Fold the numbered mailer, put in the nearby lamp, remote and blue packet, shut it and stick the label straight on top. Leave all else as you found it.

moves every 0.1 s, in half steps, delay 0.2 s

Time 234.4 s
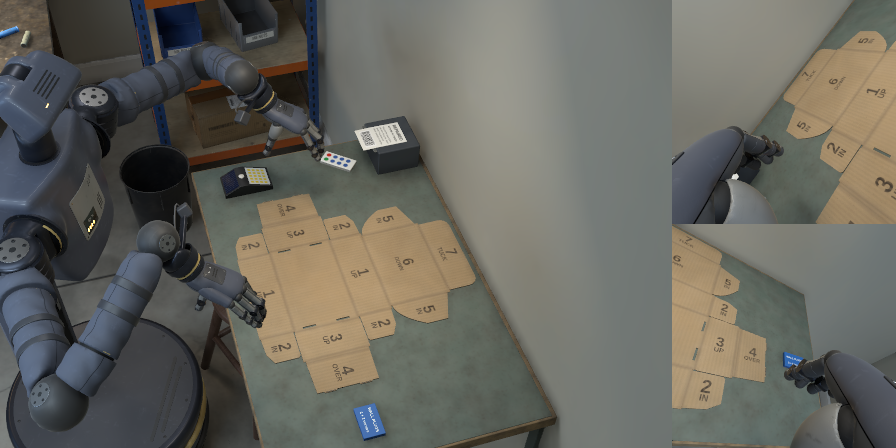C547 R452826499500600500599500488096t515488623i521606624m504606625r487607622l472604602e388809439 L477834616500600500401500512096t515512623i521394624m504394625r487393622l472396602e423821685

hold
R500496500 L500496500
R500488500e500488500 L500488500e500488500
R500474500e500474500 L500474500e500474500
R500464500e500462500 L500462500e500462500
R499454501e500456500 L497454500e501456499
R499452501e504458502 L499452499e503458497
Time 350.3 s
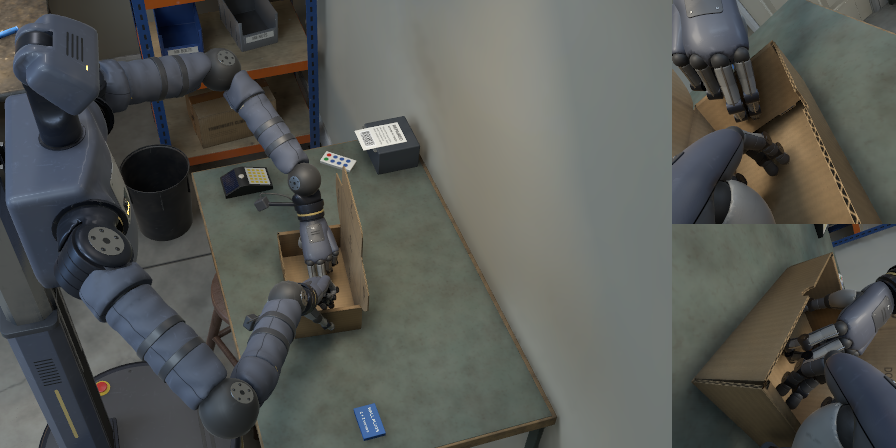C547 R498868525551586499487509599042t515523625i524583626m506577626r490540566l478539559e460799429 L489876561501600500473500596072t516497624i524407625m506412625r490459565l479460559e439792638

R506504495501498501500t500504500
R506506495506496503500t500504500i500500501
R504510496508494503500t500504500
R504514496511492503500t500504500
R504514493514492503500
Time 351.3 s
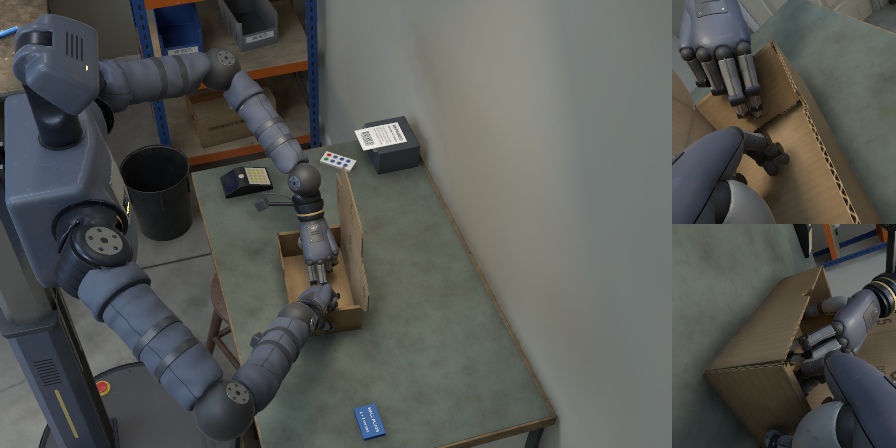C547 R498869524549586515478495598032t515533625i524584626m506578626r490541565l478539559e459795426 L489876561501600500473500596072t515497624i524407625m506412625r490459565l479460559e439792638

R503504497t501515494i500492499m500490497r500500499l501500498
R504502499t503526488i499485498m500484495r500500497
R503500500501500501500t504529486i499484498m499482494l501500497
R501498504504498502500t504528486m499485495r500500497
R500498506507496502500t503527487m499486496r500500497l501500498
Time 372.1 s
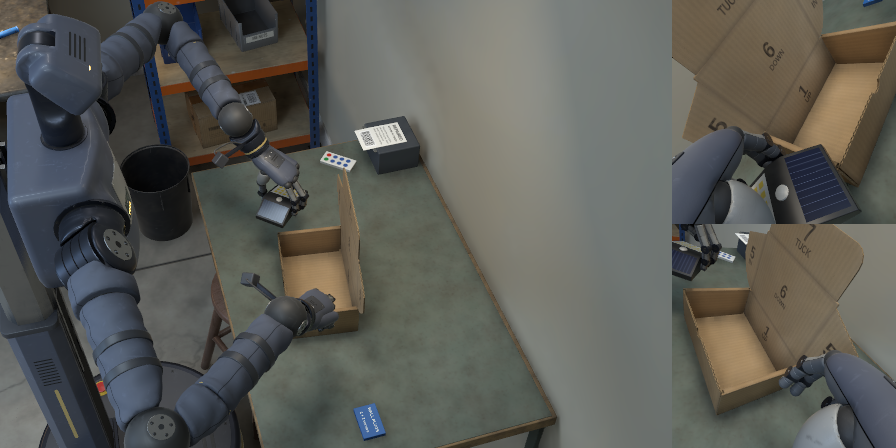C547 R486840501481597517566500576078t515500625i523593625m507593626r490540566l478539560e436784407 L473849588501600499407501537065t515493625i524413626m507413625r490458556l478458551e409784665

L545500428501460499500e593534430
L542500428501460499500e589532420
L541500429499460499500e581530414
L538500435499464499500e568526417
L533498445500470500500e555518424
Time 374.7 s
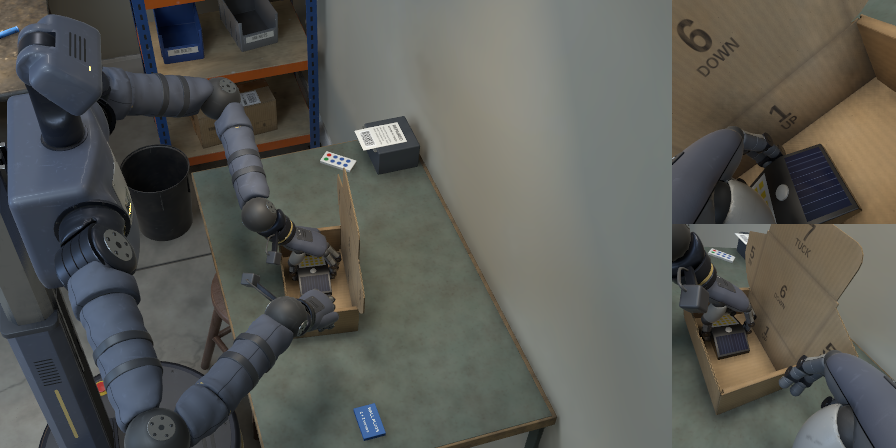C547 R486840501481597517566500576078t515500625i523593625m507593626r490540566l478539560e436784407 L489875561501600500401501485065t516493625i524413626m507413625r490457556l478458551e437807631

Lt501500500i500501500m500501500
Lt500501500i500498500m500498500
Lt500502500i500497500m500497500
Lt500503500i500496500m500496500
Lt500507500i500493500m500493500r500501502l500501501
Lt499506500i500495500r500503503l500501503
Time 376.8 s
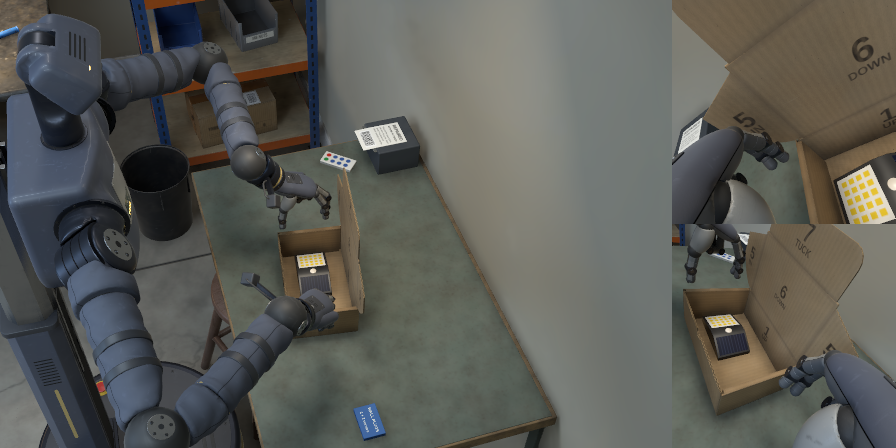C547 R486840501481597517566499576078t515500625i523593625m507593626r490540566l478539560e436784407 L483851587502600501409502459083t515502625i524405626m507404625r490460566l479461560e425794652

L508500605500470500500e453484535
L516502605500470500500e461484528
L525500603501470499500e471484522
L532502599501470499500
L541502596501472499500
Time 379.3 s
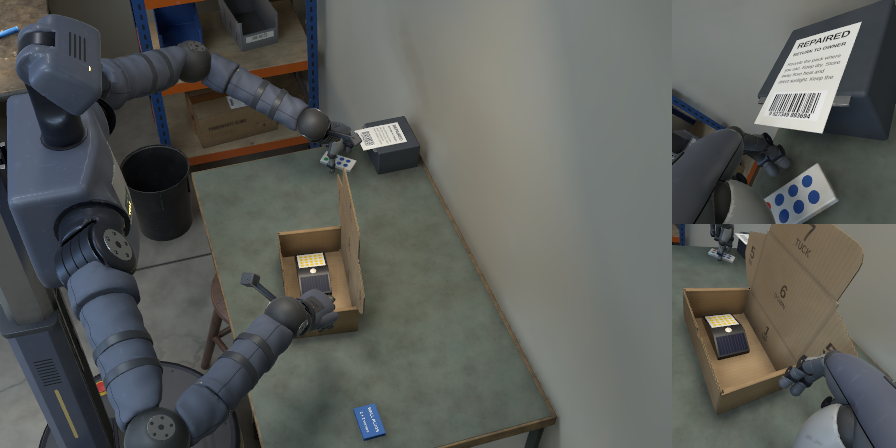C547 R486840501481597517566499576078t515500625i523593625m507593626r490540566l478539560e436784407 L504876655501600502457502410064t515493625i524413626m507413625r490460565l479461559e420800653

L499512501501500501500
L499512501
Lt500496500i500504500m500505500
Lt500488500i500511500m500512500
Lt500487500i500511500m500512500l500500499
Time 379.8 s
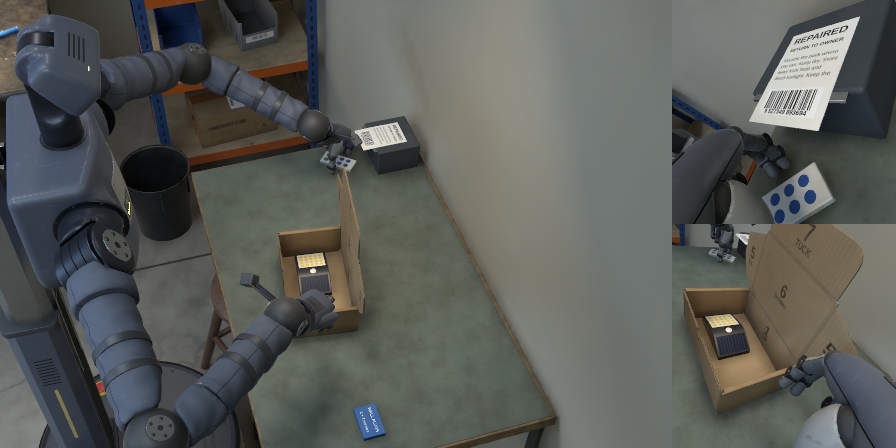C547 R486840501481597517566499576078t515500625i523593625m507593626r490540566l478539560e436784407 L504876655501600501457502410065t515494624i524413626m507413625r490460566l478461560e420800653

Li500511500m500512500
Lt501488500i500513500m500512500
Li500506500m500506500
Lt501488500i500506500m500505500
Lt501488500
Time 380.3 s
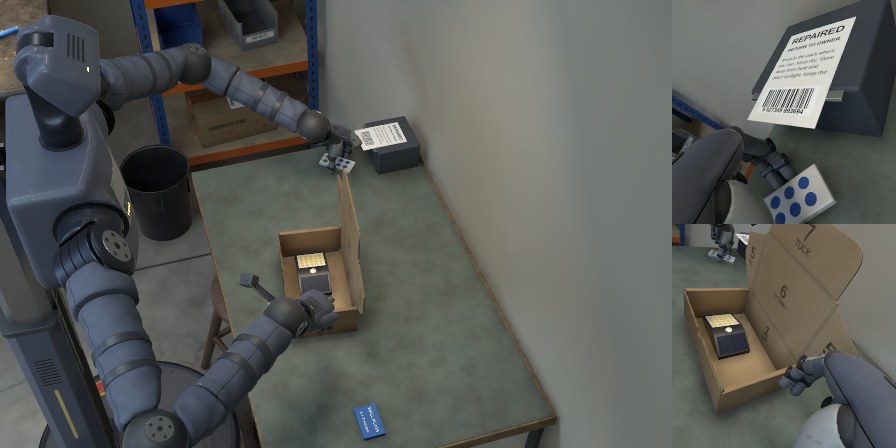C547 R486840500481597517566499575078t515500625i523593625m507593626r490540566l479539560e436784407 L504876654501600501457501410042t514489625i524431626m507432626r490460566l478461559e420800653

Lt501487500
Lt501494499i500504499m500503499r500500499
Lt502489498i499507498m499507497r500500497l501500498
Lt502483497i499510497m499509496
Li499508497m499507497r500500497l501499497
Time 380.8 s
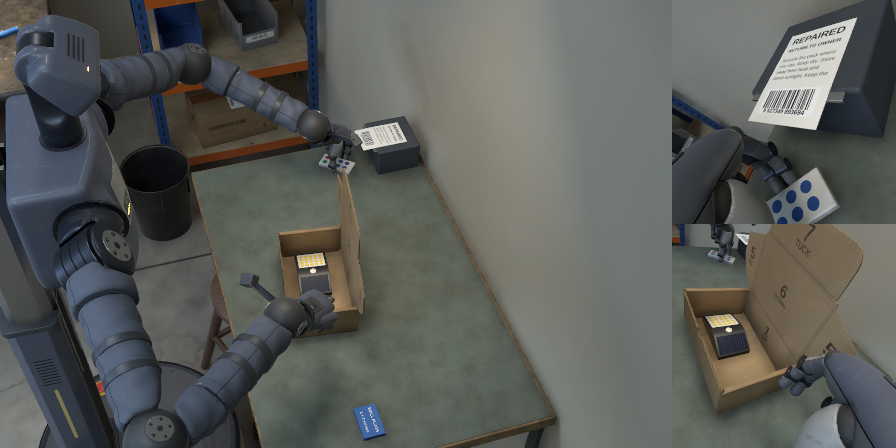C547 R486840500481597517566499576078t515500625i523593625m507593626r490540566l478539560e436784407 L504876655501600501457501410036t514486625i524434626m507434625r490460565l478461559e420800653

Lt502480497i499508498m500507498r500500497
Lr500500497l500500498
Lr500500497l500500498
hold
L498506504t501481497r500499497l500499498
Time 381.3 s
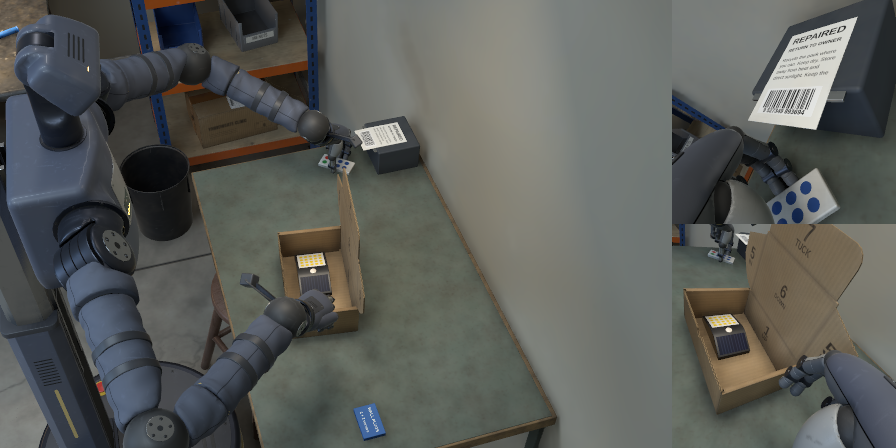C547 R486840500481597517566499576078t515500625i523593625m507593626r490540566l479539560e436784407 L504876655501600501457502410035t514486624i524435625m506436625r490460560l479460555e420800653

L498482504
L500448503r500499498l500499498
L500410500e489456524
L493394493501502499500r500499498l500499498e491450525
L481406468500508500500
L470430441500516500500
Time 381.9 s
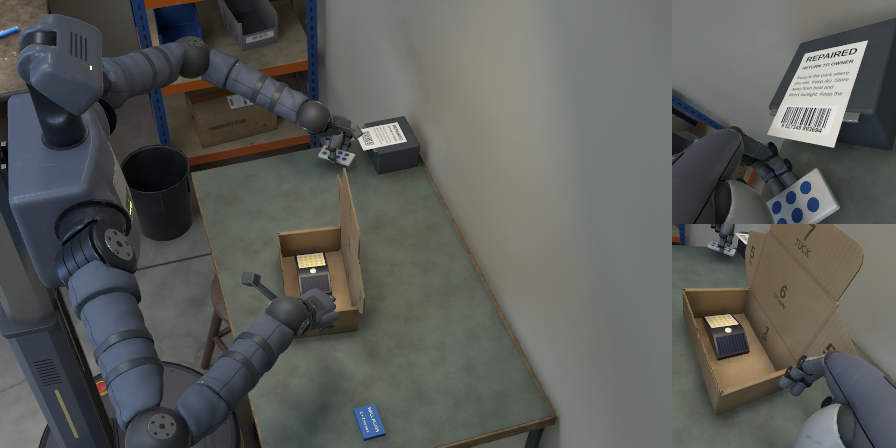C547 R486840501481597517566500576078t515500625i523593625m507593626r490540566l478539560e436784407 L504863655501600502457503410035t514485624i524435626m506435625r490459558l478459552e418792658

L459460421501524501500r499498499
L452484408501528501500
L448498401499528501500e487500507
L450498399499528501500e494502503
L454498398499528501500e507502496
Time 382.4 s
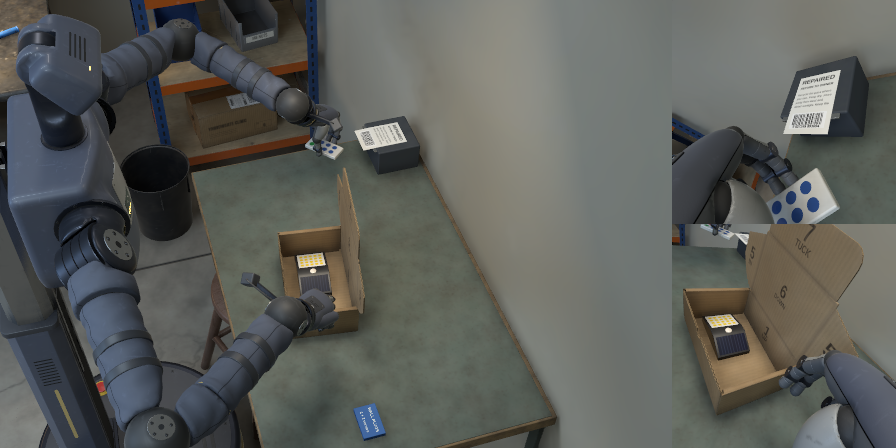C547 R486840501481597517566500576078t515500625i523593625m507593626r490540566l478539560e436784407 L494851636502600503441503419035t514485624i524435626m506435625r490457556l478458551e413789662

L461500394499528501500
L471500393499528501500
L478502392500528500500
L488502391500526500500e551516461
L497502388499526501500e558514451
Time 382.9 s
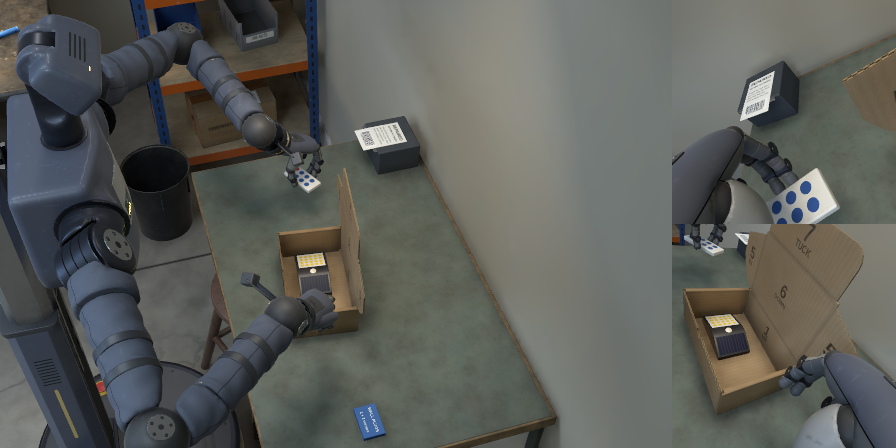C547 R486840501481597517566500576078t515500625i523593625m507593626r490540566l478539560e436784407 L483850609502600502422503437035t514485624i524435626m506435625r490457556l478458551e418792657

L505502388499524501500e563514444
L512504390500524500500e563516436
L518502390500522500500e562514429
L521502390500522500500e556512426
L522504392500522500500e552510424
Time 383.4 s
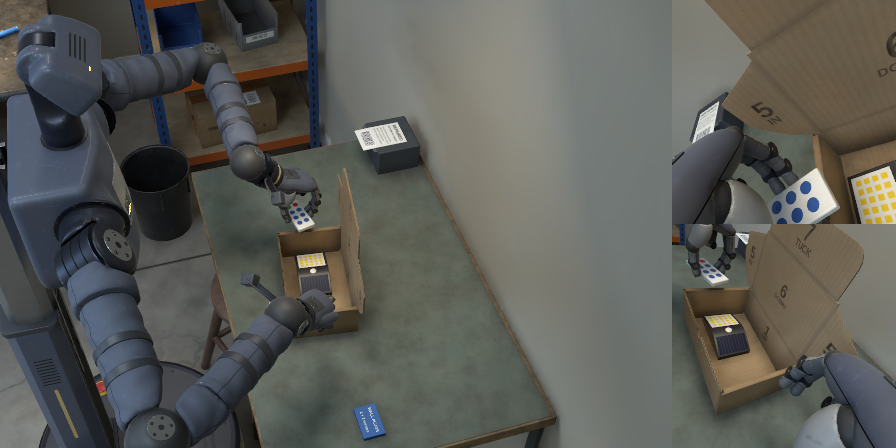C547 R486840501481597517566500576078t515500625i523593625m507593626r490540566l478539560e436784407 L484851579502600502410503457035t514485624i524435626m506435625r490457556l478458551e435796641

L524504393499522499500e547508421
L525502392497522500500e542506419
L524502393499520501500e538504418
L520502402500520500500e531502422
L518500417499516499500
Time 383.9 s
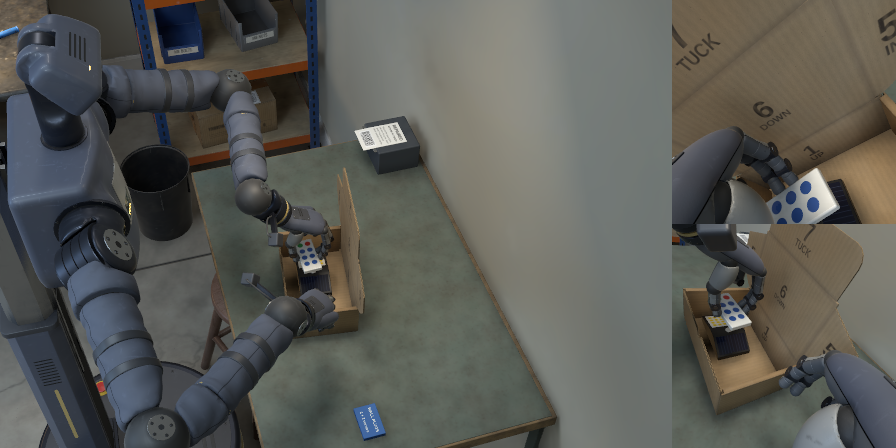C547 R486840501481597517566500576078t515500625i523593625m507593626r490540566l478539560e436784407 L490852549502600501403502476035t514485624i524435626m506435625r490457556l478458551e447798620

L510500452499510499500
L502500485
hold
hold
hold
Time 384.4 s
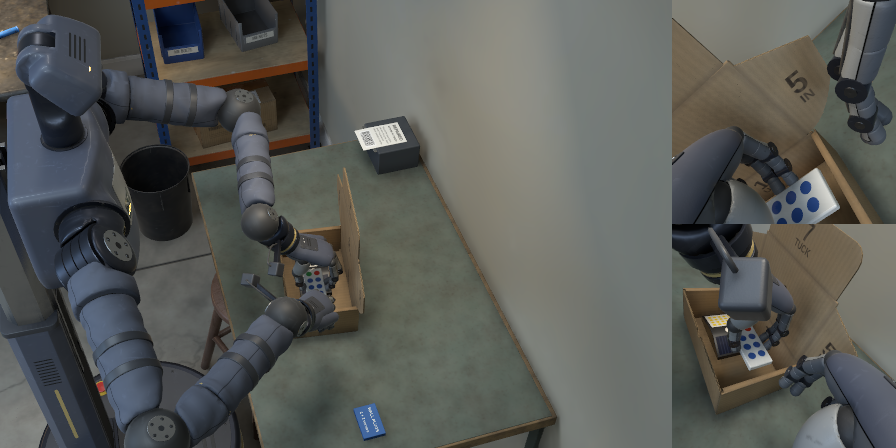C547 R486840501481597517566499576078t515500625i523593625m507593626r490540566l478539560e436784407 L493852535502600501401502485035t514485624i524435626m506435625r490457556l478458551e450798610

hold
L500528500
L500556500
L499570501e490530493
L500570500e490528493
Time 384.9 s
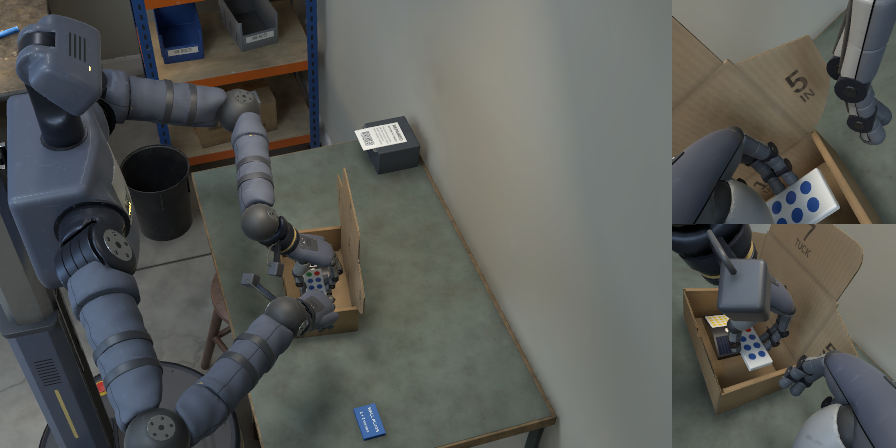C547 R486840501481597517566499576078t515500625i523593625m507593626r490540566l479539560e436784407 L493856535502600500401502485035t514485624i524435626m506435625r490457556l478458551e449802610

L500564500e489528491
L500554500e489524491
L500540500
L499530501
L499516501
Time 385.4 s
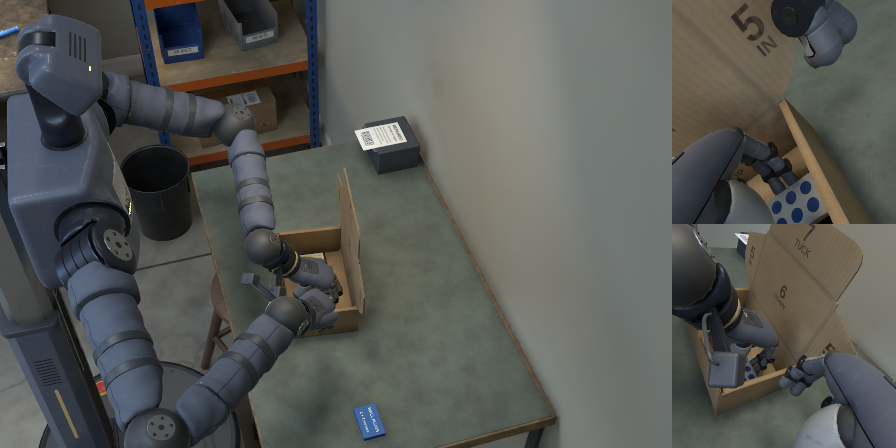C547 R486840501481597517566499576078t515500625i523593625m507593626r490540566l478539560e436784407 L493873535502600500401502485035t514485624i524435626m506435625r490457556l478458551e446808608

hold
hold
R520508481496512498500t500503500i500497500m500496500 Lt502486498i499507498m500506498
R543516458493522496500t500504501m500498500r500500499 Lt501495500i500502500m500502500
R556520443490530493500t501514501i500492501m500493500r500500497l500500498 Lt500501500i500499500m500499500
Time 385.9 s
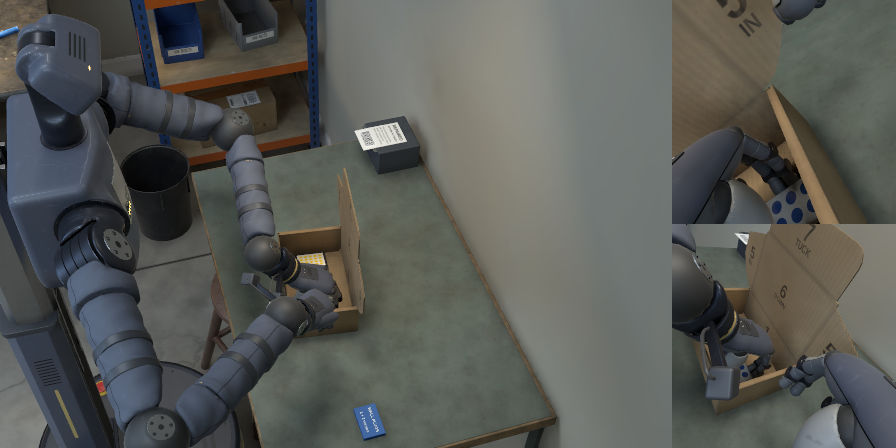C547 R486840500481597517566500575078t515500625i523593625m507593626r490540566l479539560e436784407 L493876535502600500401502485035t514485624i524435626m506435625r490457556l478458551e446809608

R560522438488532490500t500502500i500498501m500499500r500499500l501500500 L500494500t500502500i500498500m500498500
R564524437486534488500t500509499i500494500m500494499r500500499l501500499 L500466500t500503500i500497500m500497500
R564526437488534490500t499495499i500503500m500502500r500500502l500500501 L500432500t500504500i500496500m500496500
R564524437488534490500i500503499m500502500 L498408504500502500500t500507500i500486500m500486500r500502504l500502504e518454516
R563522439488534490500r500500501 L497400511500504500500t501503500r500501504l500501503e517446527
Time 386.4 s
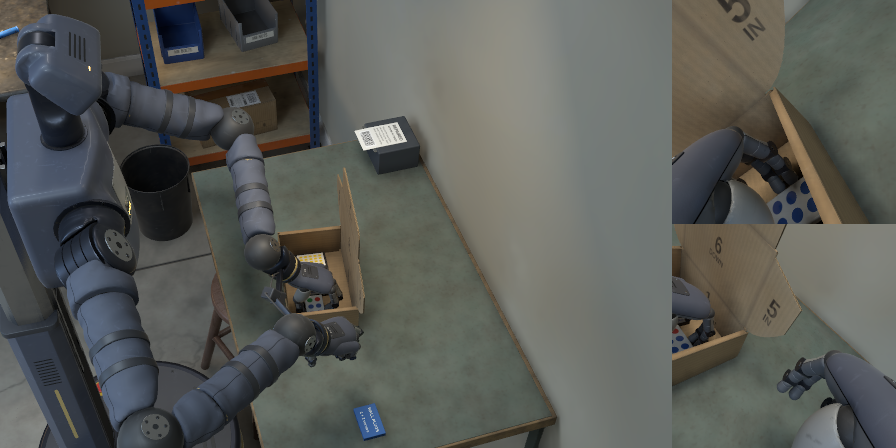C547 R502847484493599511585500553061t515510625i523586626m506587625r490540565l479539559e434782406 L493871535502600500401502485041t514488624i524432626m507432626r490457556l478458551e447807609

R559522443488530490500t500497500 L487412536496512501500t501498500m500491499r500502507l501502505e501452562
R550520454489526491500 L476434566493522504500t501495500r500501504l500500503e478460597
R529510476493516496500 L470458591490528504500r500500503l500500503e452470624
R509502495 L464476602487532504500r500500502l500500502e430472633
L462484603487534504500r500500502e415470631
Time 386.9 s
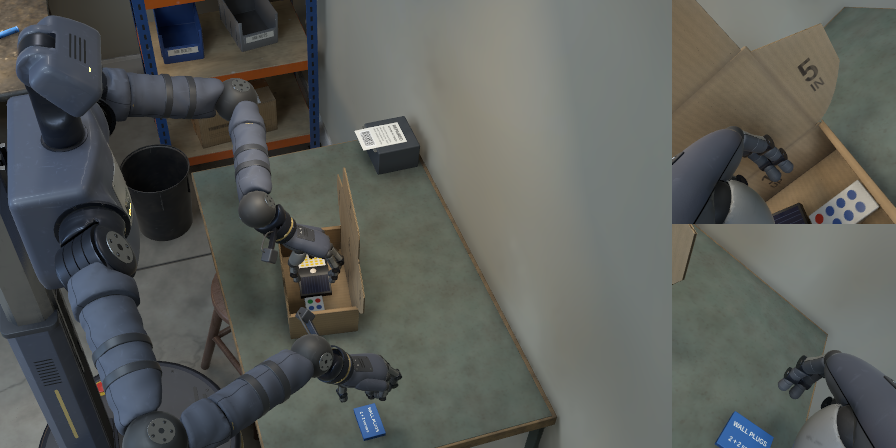C547 R518853469502600501596497528071t515504625i523590625m506590625r490540566l478539560e436786408 L489849544501600497400501497055t515489624i524419626m507419625r490459563l478460556e444795629

L464484602487534504500r500500502l501500501e404464620
L465484601488534505500r500500502l501500501
L464484602488532505500
L465484604488532505500r500501501l500501501
L465484601488534505500
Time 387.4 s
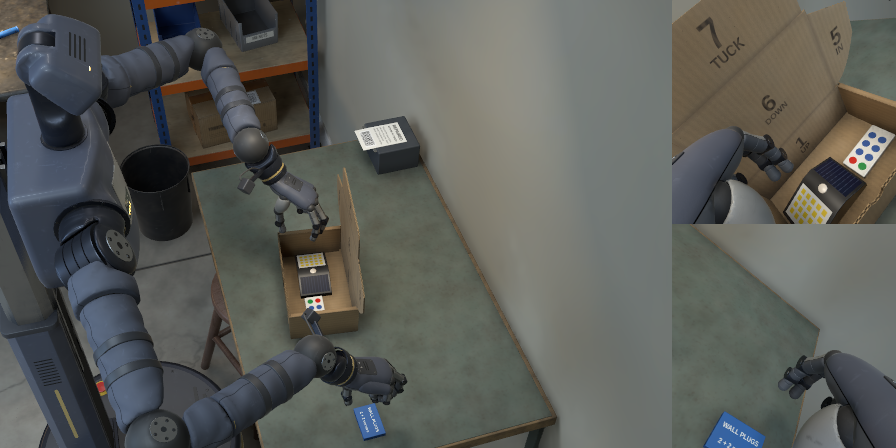C547 R518852469502600501596497527071t515504625i523590625m506590625r490540566l478539560e436786408 L480844572495599486404499528054t515488624i524419626m507419625r490459566l479460559e418786659

L471484592487530504500
L476488577490526504500
L484494545494516503500l501500500
L495498515
hold
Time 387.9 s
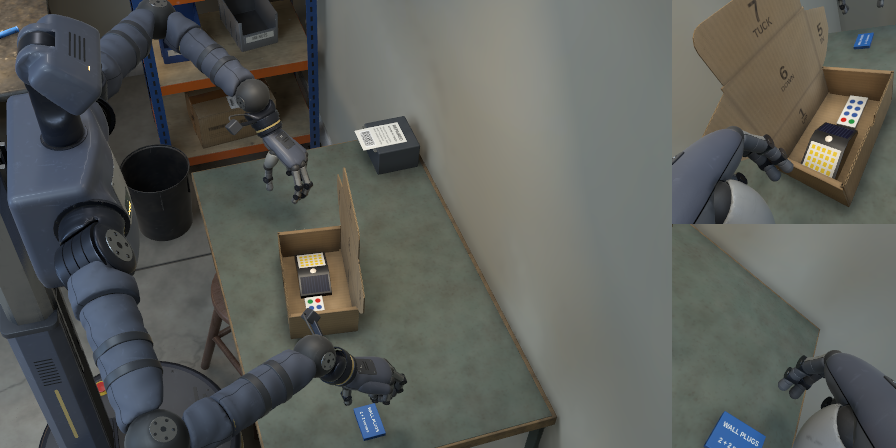C547 R518852469502600501596497528071t515504625i523590625m506590625r490540566l478539560e436786408 L472840595487597478414500551054t515488624i524419626m507419625r490460566l478461559e398779670

hold
R500530500 L499500499
R499560501
R497578503500498500500
R501576501
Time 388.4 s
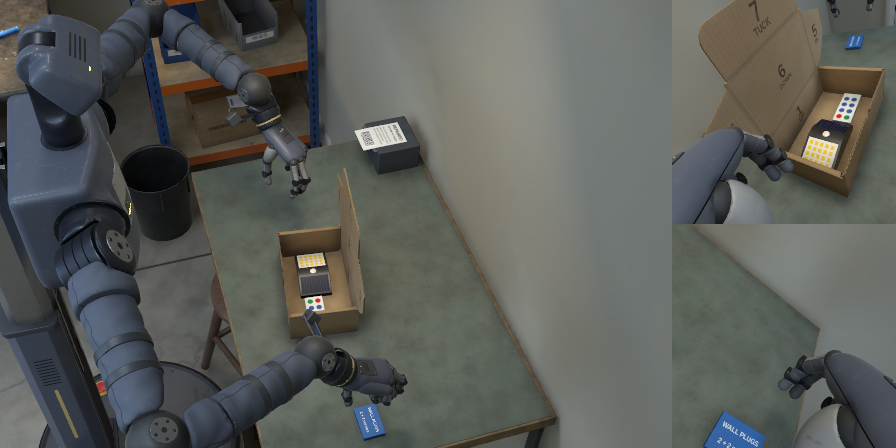C547 R518857469502600501596498528071t515504625i523590625m506590625r490540566l478539560e437789409 L471840596486597478415500552054t515488624i524419626m507419625r490460566l479461559e398779670

R500568500
R499556501e505526512
R499544501e507518510
R500532500
R501516499
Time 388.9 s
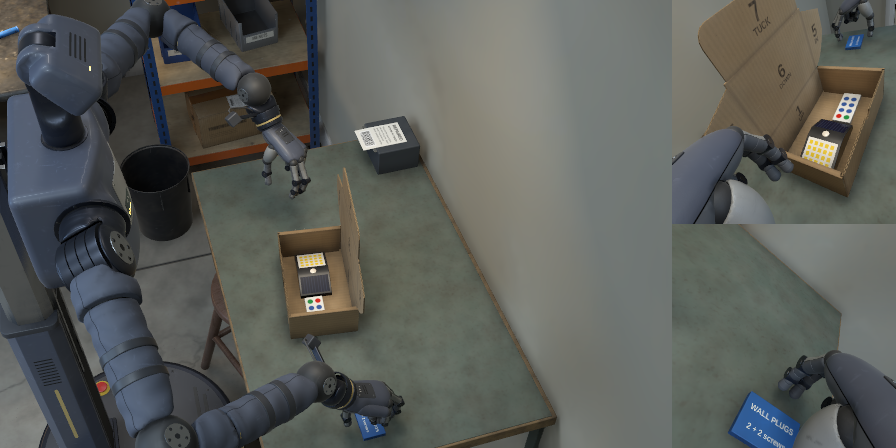C547 R518875469502600501596498528071t515504625i523590625m506590625r490540566l478539560e438797412 L471840596486597478415500552054t515488624i524419626m507419625r490460566l479461559e398779670

hold
R499512499t500502500
Rt501502500
Rt501505500i500494500m500496500
Rt501513500i500487500m500488500
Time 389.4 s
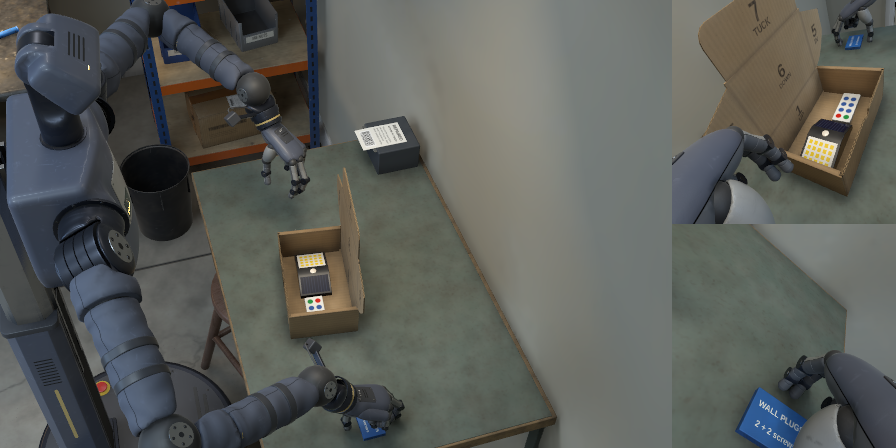C547 R518876469502600501596498528072t514502624i523590625m506590625r490540566l478539560e439798412 L471840596486597478415500552054t515488624i524419626m507419625r490460566l479461559e398779670

Ri500487500m500488500
R499510499t501514500i500488500m500488500
Rt500513500i500489500m500488500
Rt500513500i500496500m500495500
Rt500513500i500496500m500495500
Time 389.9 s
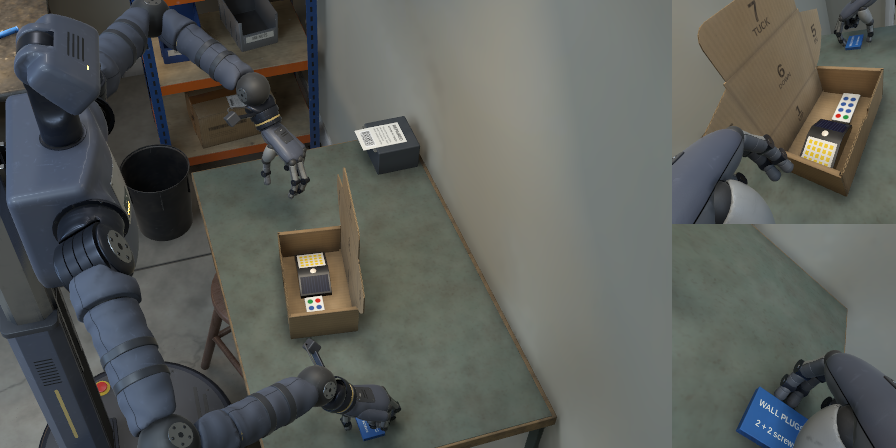C547 R518876469502600501596498528052t515507624i523574625m506575625r490540566l478539560e439797412 L471840596486597478415500552054t515488624i524419626m507419625r490460566l479461559e398779670

Rt501513500m500497500
Rt501509500
Rt501505500m500497499r500500499
Rt501510499i500496499m500495498r500500497l501500498
Rt501514498i499495498m499494497
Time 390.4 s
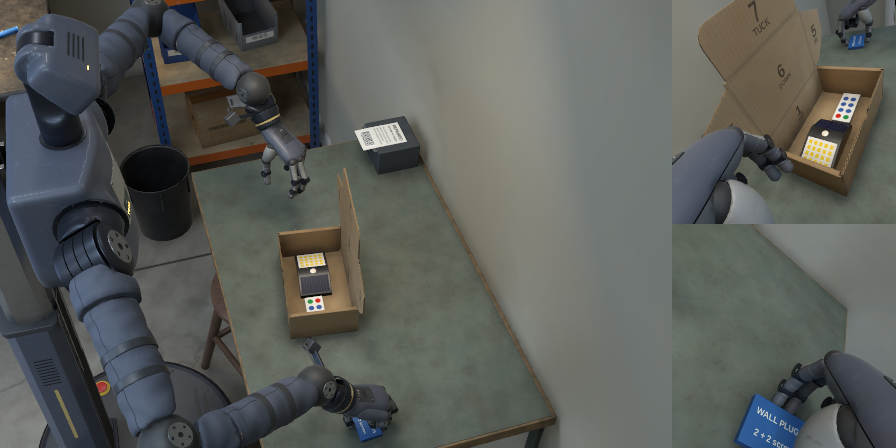C547 R518876469502600501596498528042t514512624i524569625m507570626r490540566l478539560e439797412 L471840596486597478415500552054t515488624i524419626m507419625r490460566l479461559e398779670

Ri499496499r500500497l501500497
Rt501516498i500495499m500494498r500500497
Rm500494499r500500497l501500497
Rr500500497
Rr500500497l500500498
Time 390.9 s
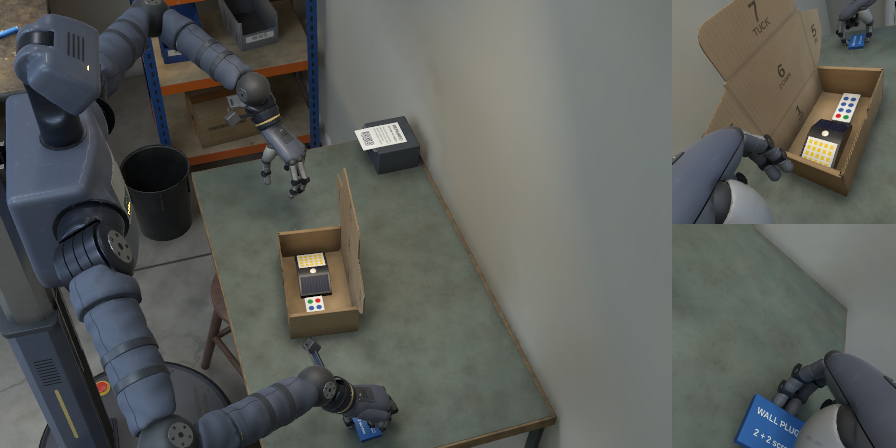C547 R518876469502600501596498528040t514513624i524568625m506568625r490540561l479539556e439797412 L471840596486597478415500552054t515488624i524419626m507419625r490460566l479461559e398779670

R501506499l500500498
R501480499
R501448499i499495499r499501498l500501498
R501412501
R493396507
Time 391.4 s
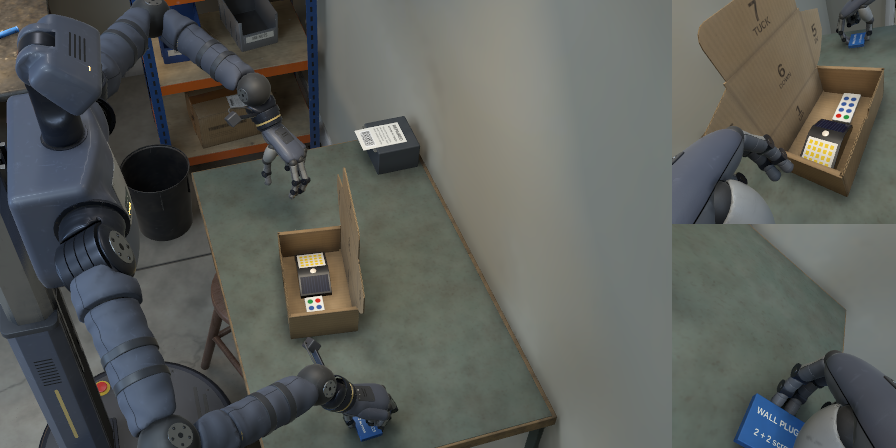C547 R518872469502600501596498528040t515513624i524568625m506569625r490540558l479540553e438795411 L472840596486597478415500552054t515488624i524419626m507419625r490460566l479461559e398779670

R474404525500502500500r500502499l500501499
R455428545500504500500
R440458564500506500500
R429484577500506500500
R430496587501506501500
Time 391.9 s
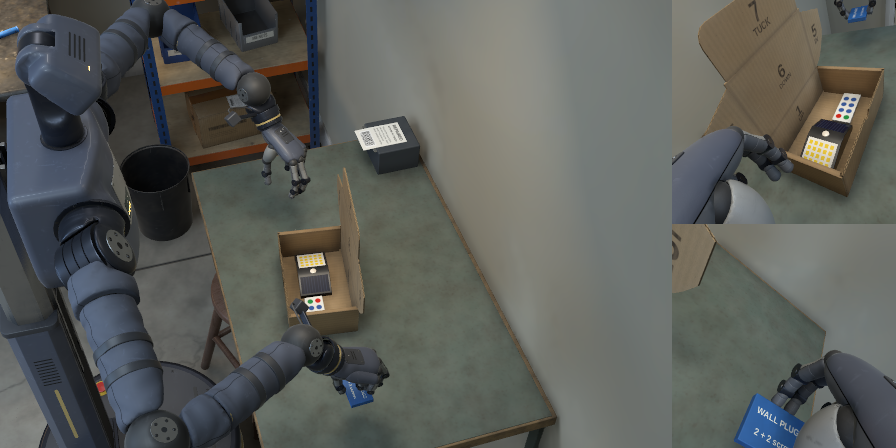C547 R509851478503600500597497526040t515513624i524568625m506569625r490542556l478541551e436787408 L471840596486597478415500552054t515488624i524419626m507419625r490460566l479461559e398779670

R439500593501506501500
R453502599499506501500e549578558
R465502606499506501500e558586577
R476504610500506500500e559586593
R485506610500506500500
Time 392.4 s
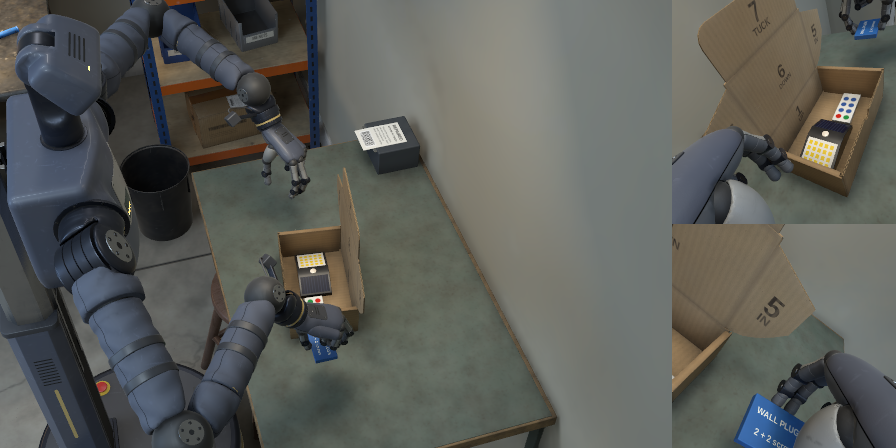C547 R495850503503600500598497520040t515513624i524568625m506569625r490542556l478541551e446805420 L471840596486597478415500552054t515488624i524419626m507419625r490460566l479461559e398779670

R490504610
R492504609500504500500
R494504602500504500500
R496504586500504500500e529526593
R497502549t500515499r500501499l500501500
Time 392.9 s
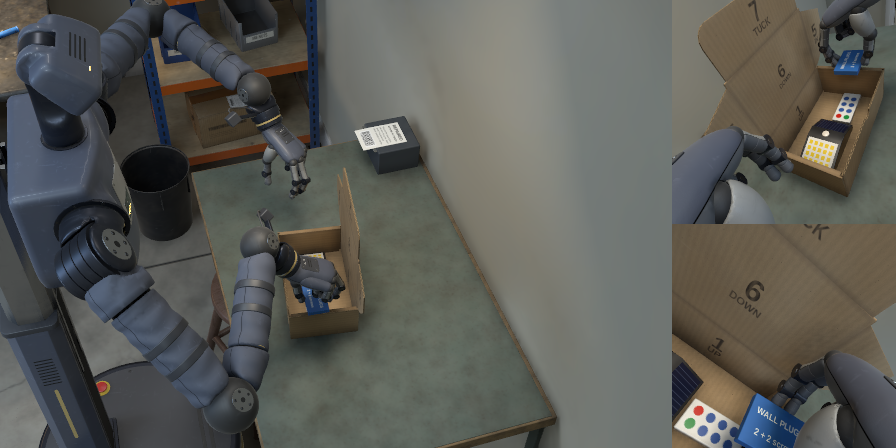C547 R492851532503600500599497515040t515513624i524568625m506569625r490542556l478541551e459822449 L471840596486597478415500552054t515488624i524419626m507419625r490460566l479461559e398779670

R498500515
hold
hold
hold
hold
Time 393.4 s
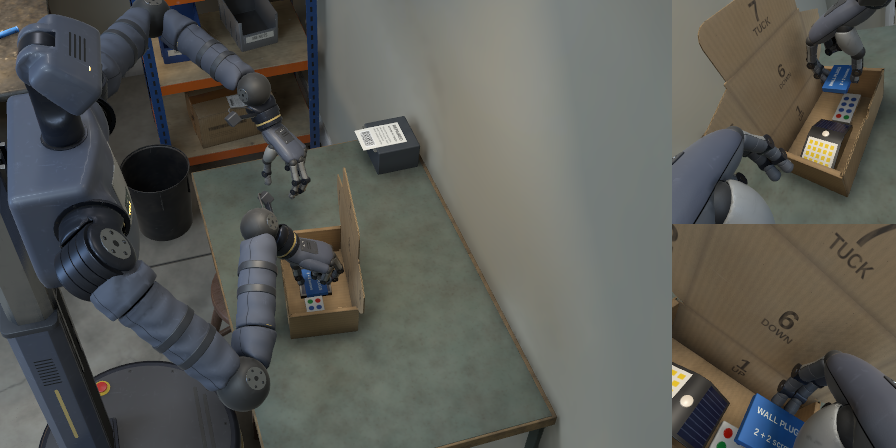C547 R492852539503600500599497514040t514514625i524568625m506569626r490543556l478542551e461824456 L471840595486597478415500552054t515488624i524419626m507419625r490460566l479461559e398779670

R501526501
R500552500
R499564499
R500564500
R500558500
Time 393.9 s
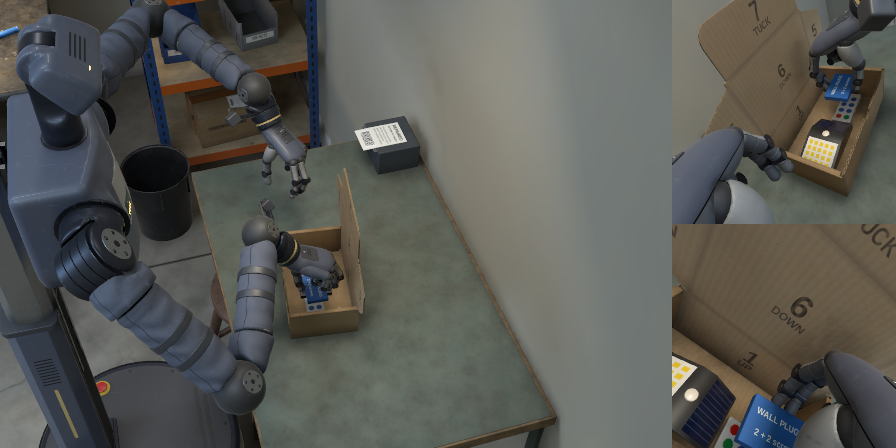C547 R492861539502600500599498514040t514514625i524568625m506569626r490543556l478542551e458826455 L471840596486597478415500552054t515488624i524419626m507419625r490460566l479461559e398779670

R500546500e490508495
R500534500
R500526500
R500516500
hold
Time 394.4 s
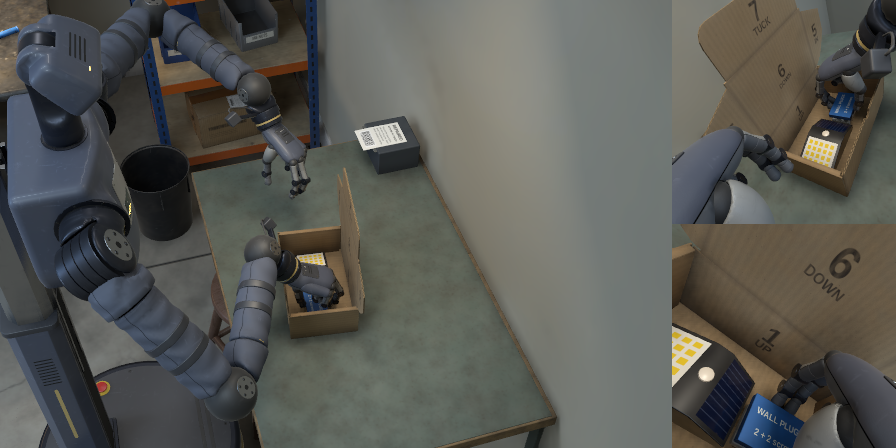C547 R492872539503600500599497514040t514514625i524568625m506569626r490543556l478542551e455829454 L471840596486597478415500552054t515488624i524419626m507419625r490460566l479461559e398779670

hold
Rt500511498i499496499m500495498
Rt500504500i500499500m500498500
Rt500499500i500501500m500501500
Rt500498500i500502500m500502500
Rt500497500i500503500m500503500
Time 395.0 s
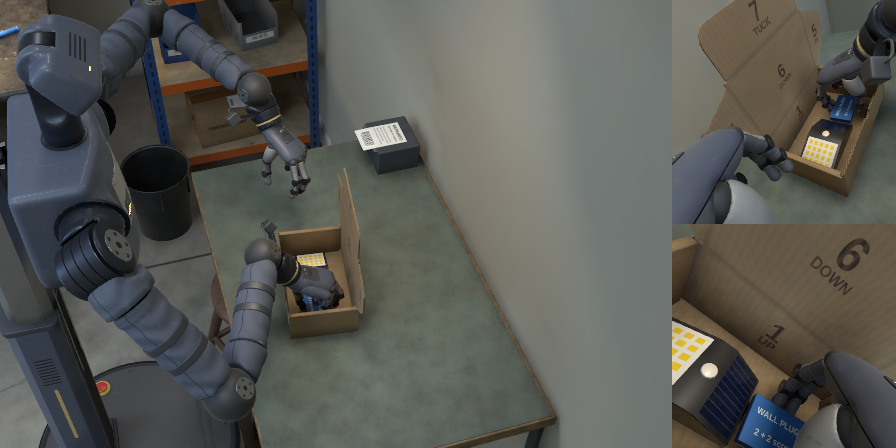C547 R492873539503600500599497514041t514513624i524569625m506570626r490543556l478542551e455829454 L471840596486597478415500552054t515488624i524419626m507419625r490460566l479461559e398779670

Rt500496500i500504500m500504500
Rt501493500i500512500m500513500r500498504l501498503
Rt501498500i500511500m500511499r500499504l500499503
Rt501501500i500508500r500498507l500499504
Rt500503500l500499502
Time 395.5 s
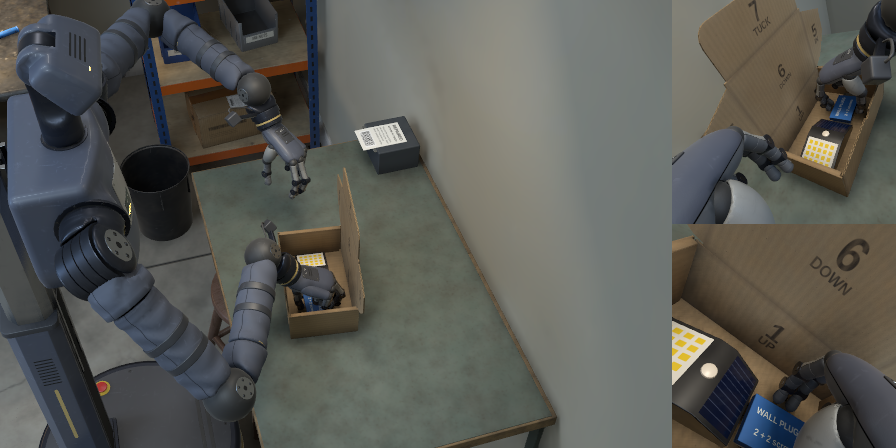C547 R492873539503600500599497514057t514507625i524578625m506580626r490542558l478541553e455829454 L471840596486597478415500552054t515488624i524419626m507419625r490460566l479461559e398779670

R499496499r500500504l501498504
R500472500r500500502
R500444500t500501500r500500502
R500424500l500500502
R500416500r500500501e528474509
